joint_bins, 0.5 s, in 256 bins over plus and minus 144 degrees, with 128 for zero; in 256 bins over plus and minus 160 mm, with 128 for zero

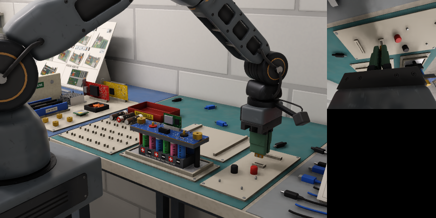R joints 29 52 81 0 47 66, 529 -264 852, -1 0 -100, -100 9 1, 6. Torso joints 515. Base. Camera -319 -603 1213, 78 56 -29, 58 -81 -1

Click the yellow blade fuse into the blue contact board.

122 112 141 128 131 134 0 128 128 128 128
